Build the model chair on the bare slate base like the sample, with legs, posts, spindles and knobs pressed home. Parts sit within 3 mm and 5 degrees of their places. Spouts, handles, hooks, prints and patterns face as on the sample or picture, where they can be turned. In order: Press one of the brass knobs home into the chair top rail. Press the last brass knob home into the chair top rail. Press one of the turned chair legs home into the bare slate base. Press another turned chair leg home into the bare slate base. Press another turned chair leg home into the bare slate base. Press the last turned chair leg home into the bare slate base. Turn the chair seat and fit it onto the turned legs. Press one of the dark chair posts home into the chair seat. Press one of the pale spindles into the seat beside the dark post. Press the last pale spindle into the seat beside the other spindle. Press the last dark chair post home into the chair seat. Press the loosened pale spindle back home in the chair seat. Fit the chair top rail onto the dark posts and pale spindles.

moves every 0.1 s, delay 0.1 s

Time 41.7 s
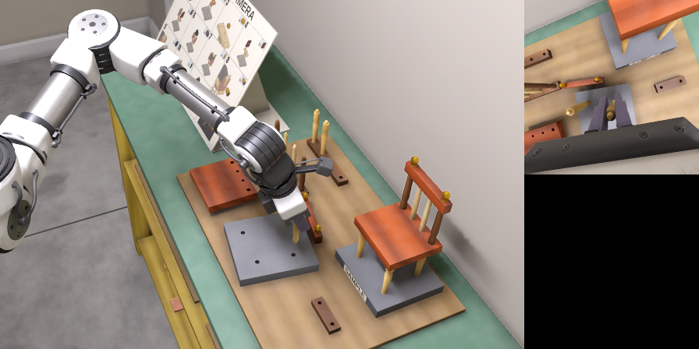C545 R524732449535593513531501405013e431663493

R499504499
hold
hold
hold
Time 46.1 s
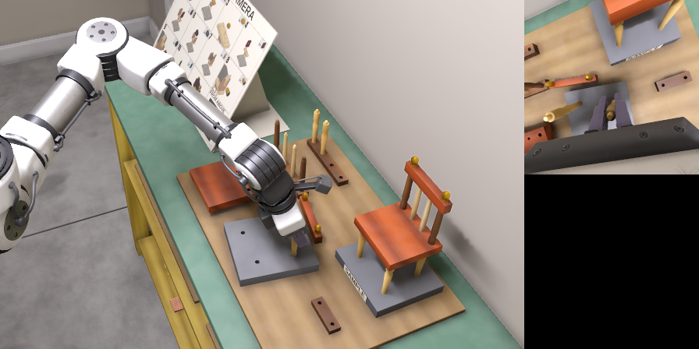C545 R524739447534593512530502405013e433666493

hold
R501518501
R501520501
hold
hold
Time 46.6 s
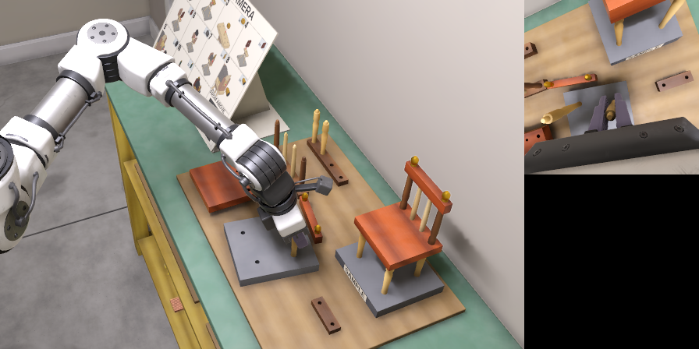C545 R524740447534593512530501405013e434667493

R500511501499500500500
R499506500499500498500
R499502500
R500500500500500499510
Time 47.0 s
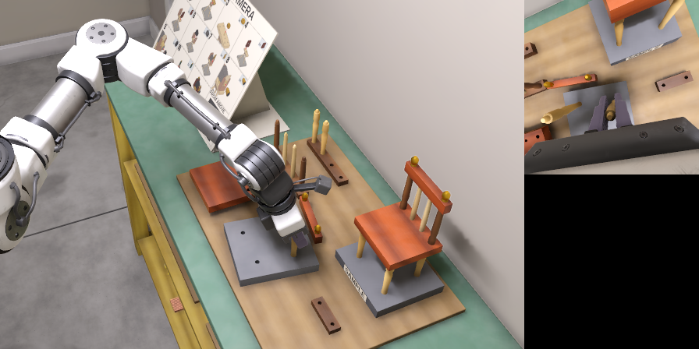C545 R524740447535593511530500405013e432667494

R500500500500500500508
hold
hold
hold
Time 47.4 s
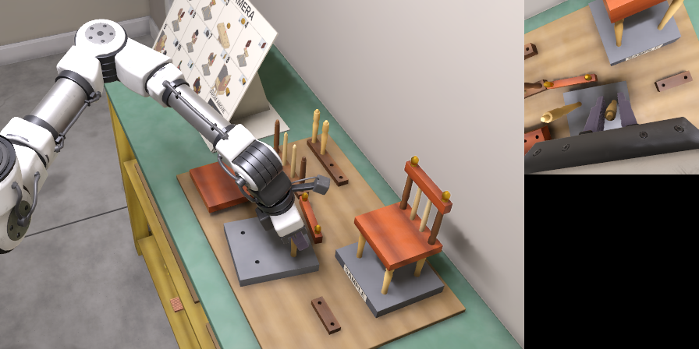C545 R524740447536593511530500404023e432668494

hold
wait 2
R500490500
R500478500e497487498
R500466500e495480497
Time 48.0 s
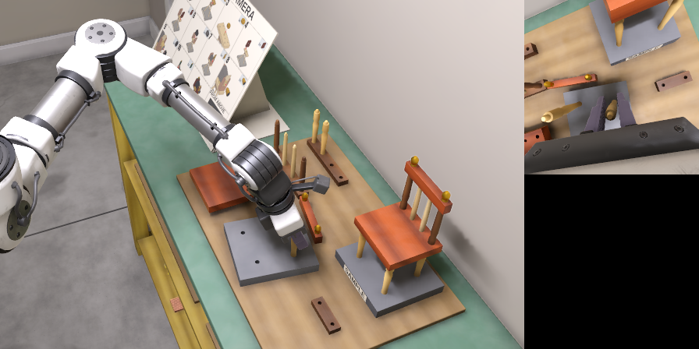C545 R524739447536593511530500405021e432667494

R500460501e494479496
R501461502e493481497
R501466505500499500500
R503475515500498500500
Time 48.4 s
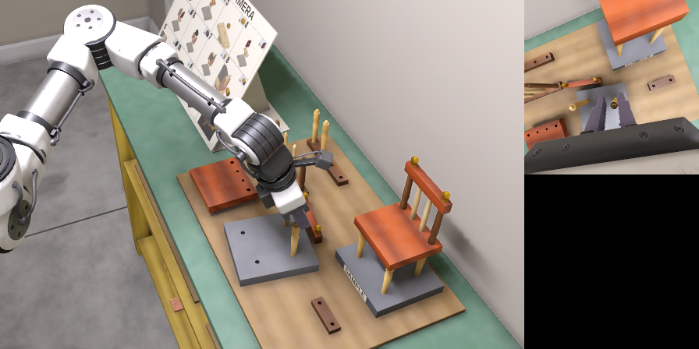C545 R524724448536593511530500405021e429659492

R506482528500496500505
R509490541500494500500
R511495550500493501500e492502503
R512500555500492501500e493503503
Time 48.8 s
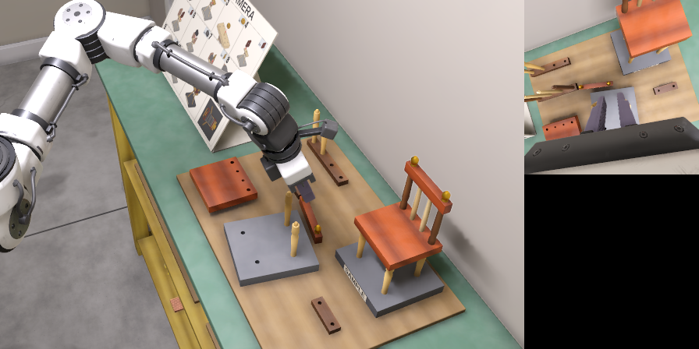C545 R526716458536593513535500406021e426657493

R512501556500492500500e496505503
R512503556500491500500e499508503
R512504556500491500500e502508502
R513505556501491500500e505509501
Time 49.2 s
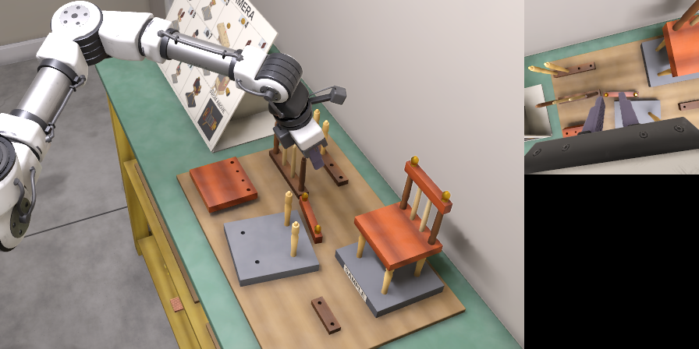C545 R530716480533593517545500411026e424659494

R513505556501491500500e508509500
R512506556501491500500e511510499
R512507555500491500500e512510498
R511510550500493499500
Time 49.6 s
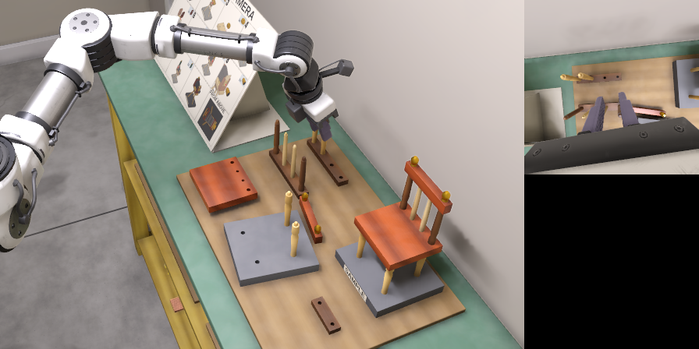C545 R535718503530593521556501417026e427663494

R510512543501494499500
R507515530501496500500
R505515518500497500500
R502510508
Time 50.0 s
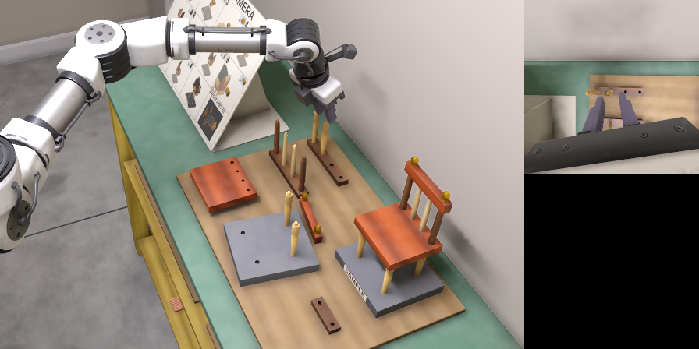C545 R538723521528593523563501422026e433669494

R501504503
hold
hold
R501506501
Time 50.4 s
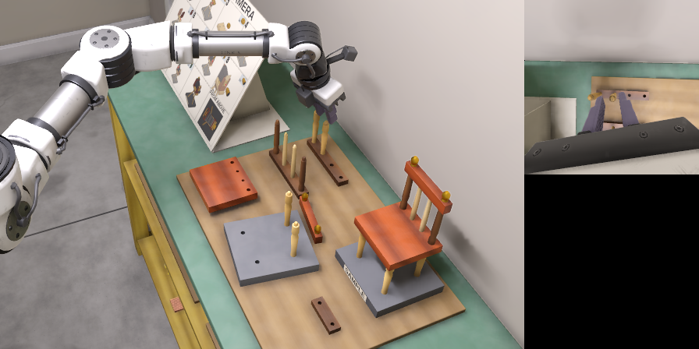C545 R539725523528593524564500423026e434671494

R502513502501500500500
R503522503
R504526503e505512500
R504527503e504510499
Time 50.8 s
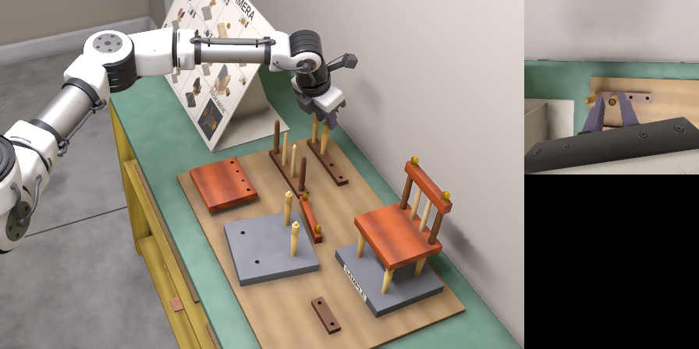C545 R540732524528593524564501423026e434673494

R503525502
R502520501
R501514501
R500508500
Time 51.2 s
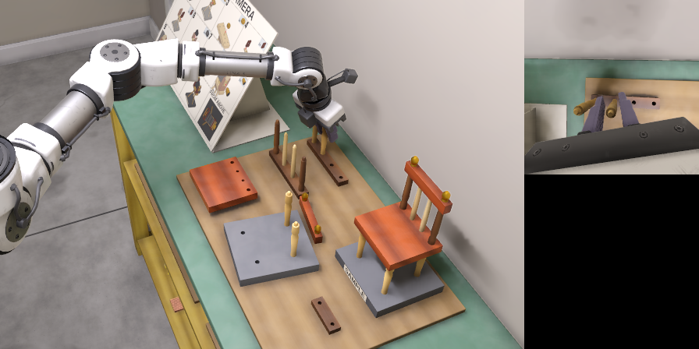C545 R541741525528593524564501423026e436678493

R500503500
hold
R500499500500500500474
hold
R500500500
hold
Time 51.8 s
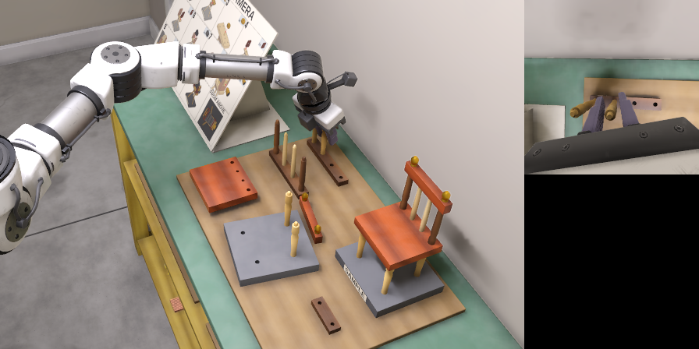C545 R541742525528593524564501423026e436679494

hold
hold
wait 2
R500492500
R500483500
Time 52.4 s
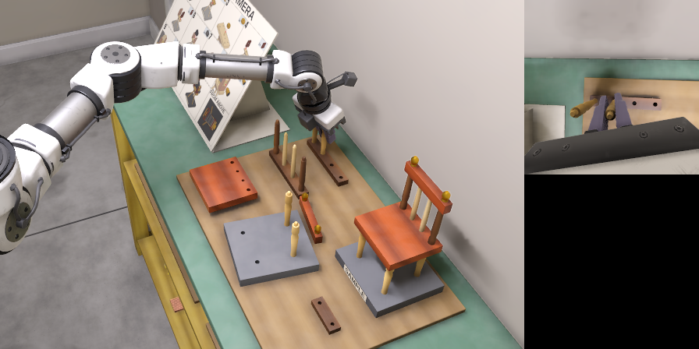C545 R541742525528593524564501423013e436679494

R499470499500501500500
R497462496e496478499
R494453491500502500500
R489451484500503500500
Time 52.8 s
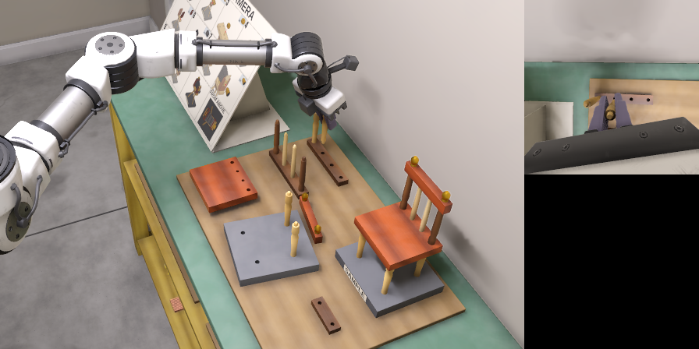C545 R540729524528593524563501422013e435674493

R482456475500503500500
R477466467500503500500e473474503
R472479459500504501500e469476503
R469490454499504501500
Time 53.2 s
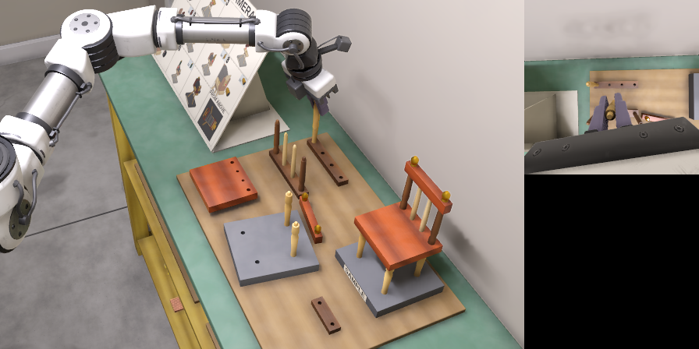C545 R533713513530592524560501420013e427663494

R467500452499504501500
R467506453499504500500e470492503
R467509453500504500500e473492502
R467510452500504500500e476493501
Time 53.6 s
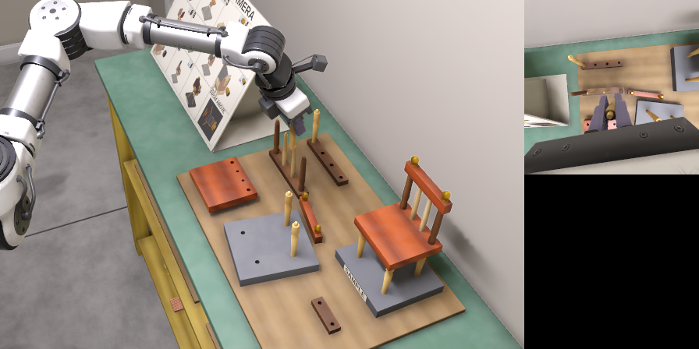C545 R520713494531593522555501416013e414658496

R467512452499503501500e479496501
R467515453499503501500e482497500
R469520455499503500500e485500501
R471525458500503500500e490503502
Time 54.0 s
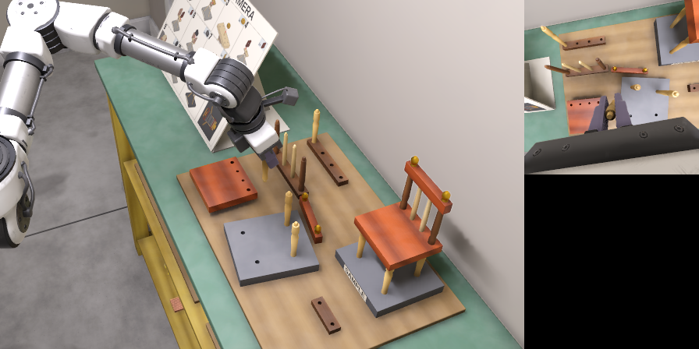C545 R507718475532593520551501414013e405655496

R477531467499503500500e496509503
R484534476e502511503
R492530487
R497523494500501500500
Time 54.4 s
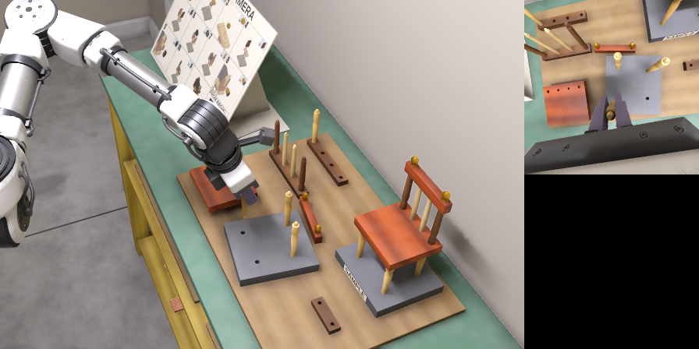C545 R499730462533593519548501412013e403658497

R499513499
hold
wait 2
R500502499
R501505499
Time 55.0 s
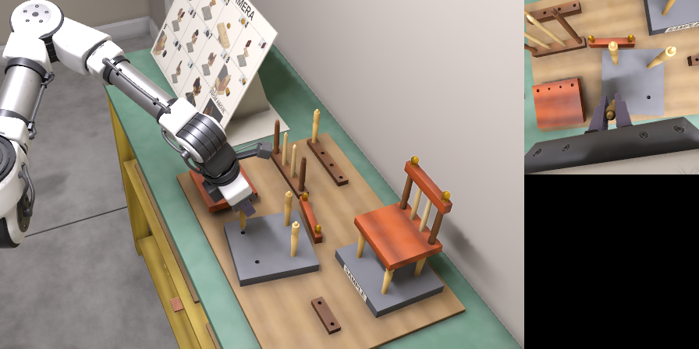C545 R498735462533593518548501412013e404661498

R501507499
R501506500
R500505499
R500505499
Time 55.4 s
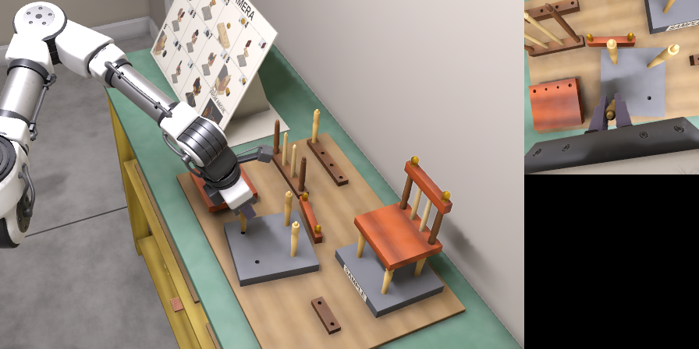C545 R498737461533593519548501412013e405662498

R500506500
R500506500
R500509500
R500512500500500501500
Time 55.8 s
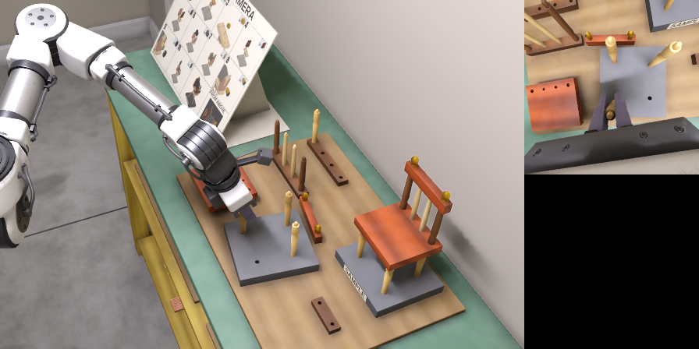C545 R498738461533593519547501412013e406663498

R501514500499500501500
R501515500
R501518501498500501500e503507501
R501519501
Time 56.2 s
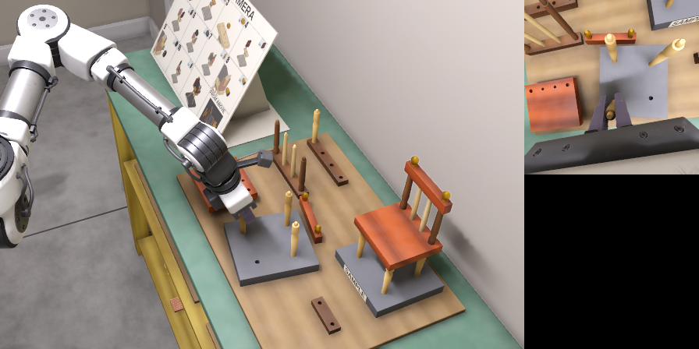C545 R498739461532593519547502412013e407664498

R501516500
hold
hold
R500510500
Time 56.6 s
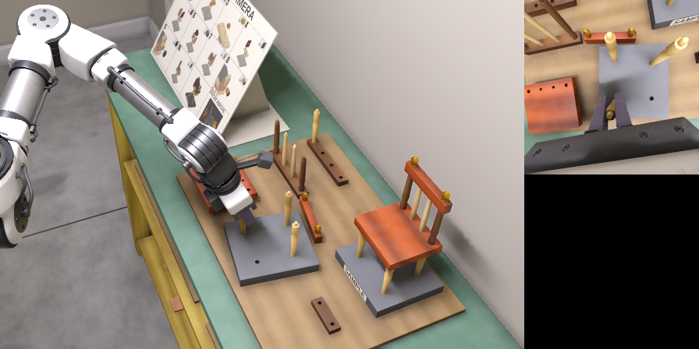C545 R498740461532593519547501412013e407664498

R500505501499500500500
R500502501
R500499500500500500510
R500499500500500500508
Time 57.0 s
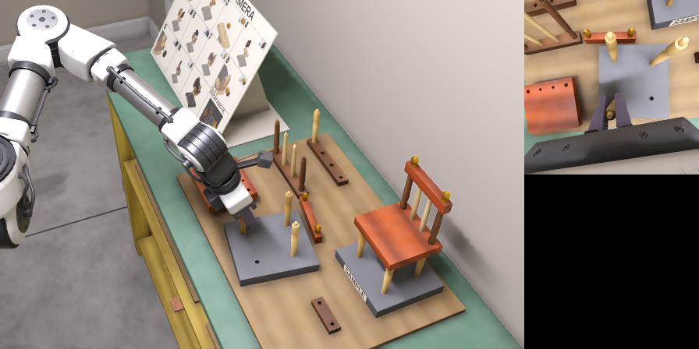C545 R498740461532593518547501412013e406664498

hold
hold
hold
hold
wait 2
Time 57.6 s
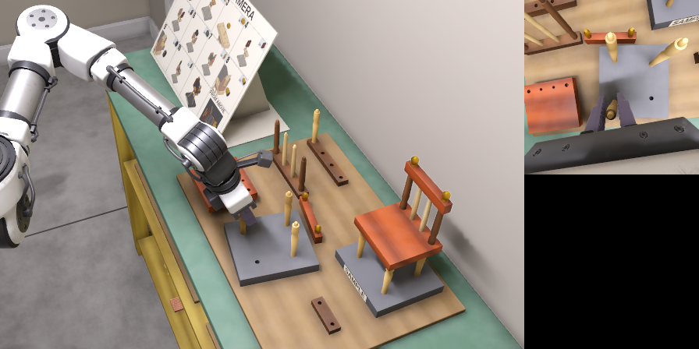C545 R498740461532593518547501412021e406664498

R500490500
R500478500
R500466500e493480495
R500461501e493477493
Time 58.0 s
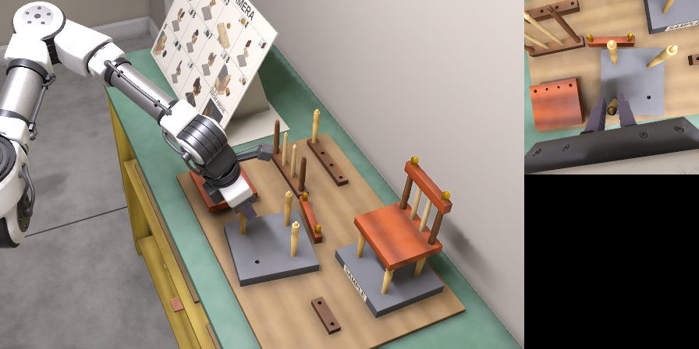C545 R498734461532593518547500412021e405662498

R501462503e493482494
R504469507500499500500e496498499
R510477518500498500500e499512504
R516484530500497500500
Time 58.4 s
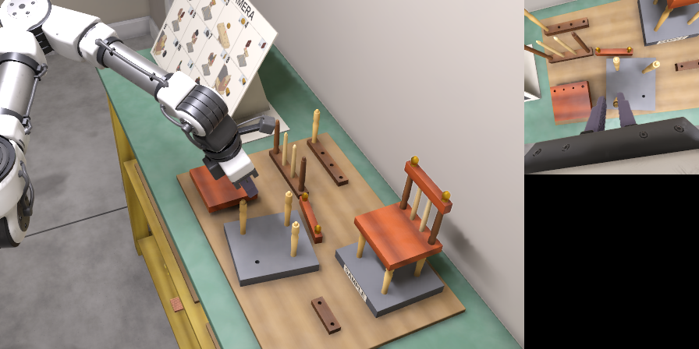C545 R499720463532593518548501412021e402656496

R521491541500496500500
R525496547500495500505
R527500551500495500500e512506501
R527501552500495500500e513506501
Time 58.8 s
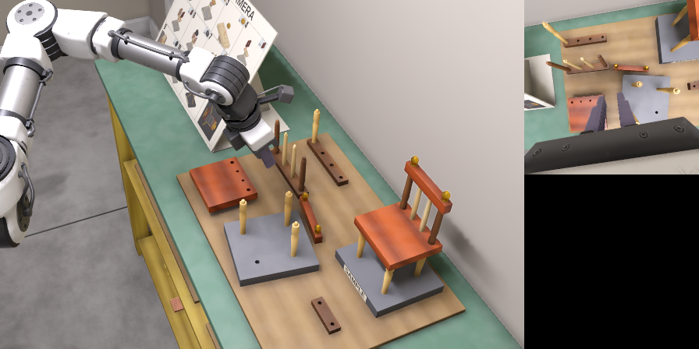C545 R508716480531593520553500415021e404660498

R527502552501494499500e517505500
R527503551501494499500
R527503551501494500500
R527504552500494500500
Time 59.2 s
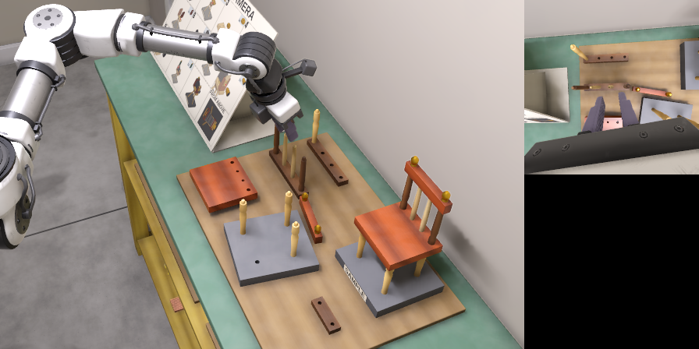C545 R518717501529593522559500419026e410663498

R527505552500494499500e528508497
R527507551501495499500
R525509547501495499500
R521512540501496500500
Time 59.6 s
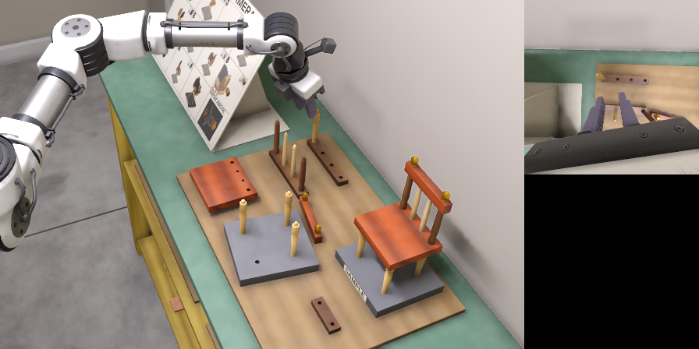C545 R529719522528593524565500424026e422667497

R515515529501497500500
R510514518
R505510509
hold
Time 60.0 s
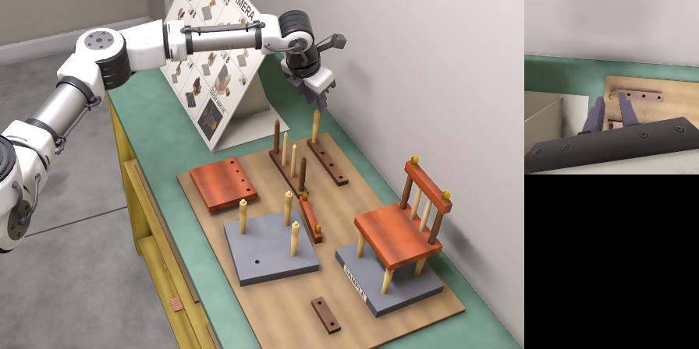C545 R534725532526593525568501426026e431673495

hold
hold
R501506501
R503514502
R504522503e504508499
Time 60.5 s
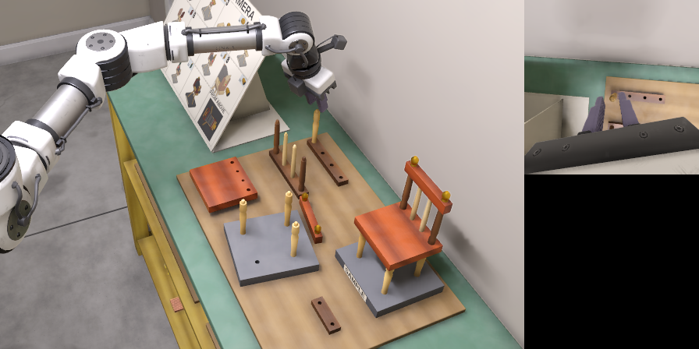C545 R535726533527593526568501426026e432674495

R504526503
R503526503
R503526502499499499500
R502521502
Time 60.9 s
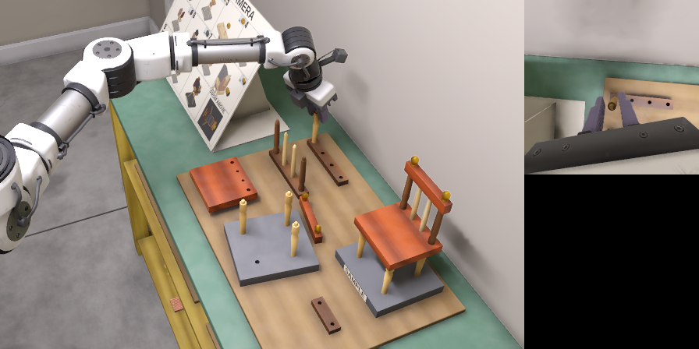C545 R536736534527593526568501426026e433678495

R501514501500500500500
R500507500
R500502500
hold
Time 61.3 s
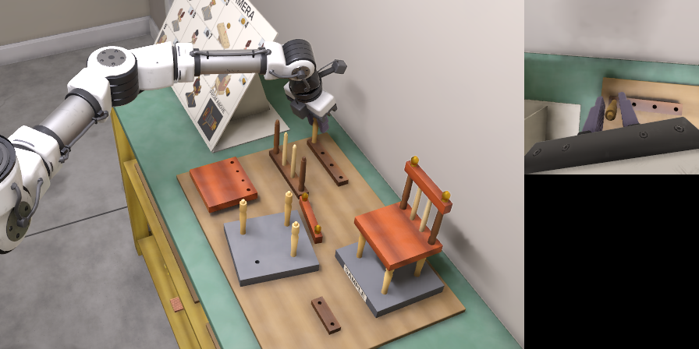C545 R536742534527593526568501427026e434682495

R500500500500500500474
R500500500
hold
hold
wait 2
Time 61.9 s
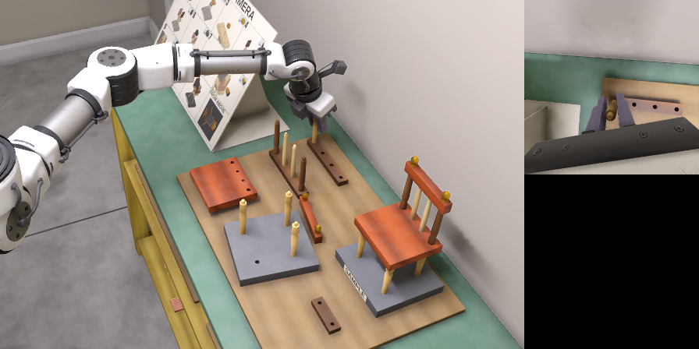C545 R536742535527593526568501427014e434682495

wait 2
R500492500
R500482500
R499470498500501500500e498484500
R498463494500502500500e495479500
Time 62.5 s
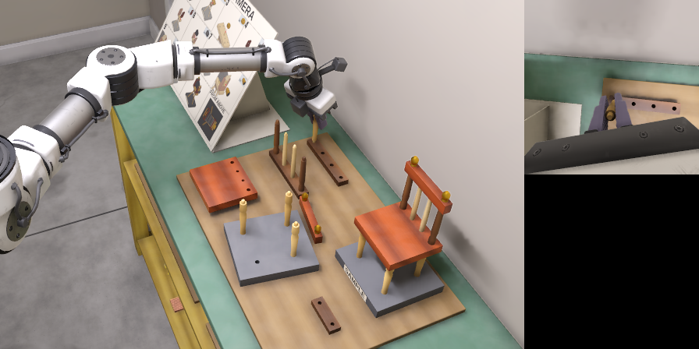C545 R537739535527593526568501427013e434681495

R495457486500504500500e490474501
R492455476500505500500
R488460465500505500500
R485468457500506500500
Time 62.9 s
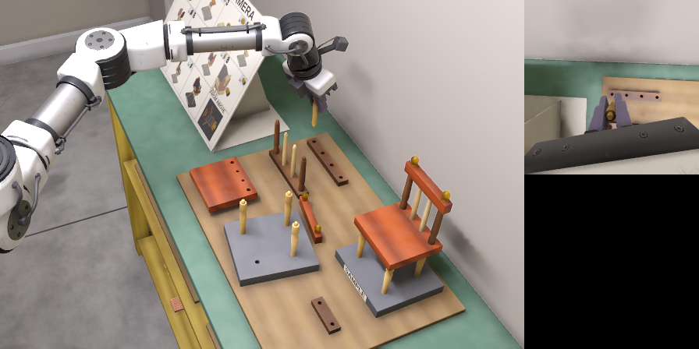C545 R535723529528593525565501424013e430671495

R483479451499506500500e477482503
R482487448499506501500e478484502
R482493446500506501500e482487501
R482496444500507500500e483491501
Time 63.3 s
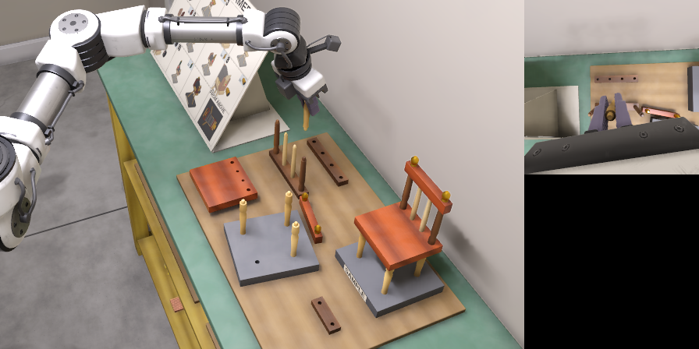C545 R528713511530593522558501419013e421664496

R481498444499507500500e484493501
R481498445499507501500e488492500
R481497445499507501500e492492499
R481498445500507500500e495492498
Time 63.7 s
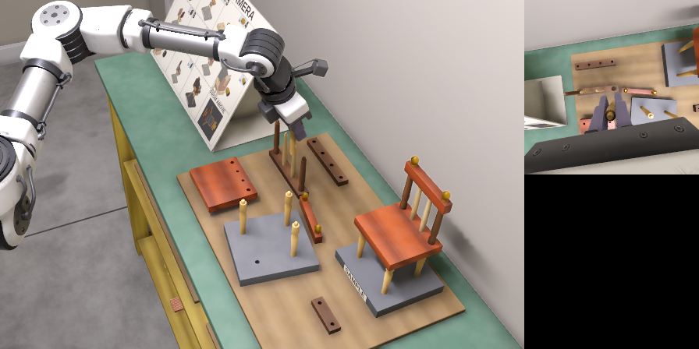C545 R521711488532593520550501414013e414660496

R481499445500507500500e497493498
R482501445499507500500e501492497
R482507446499507501500
R482515448499506501500
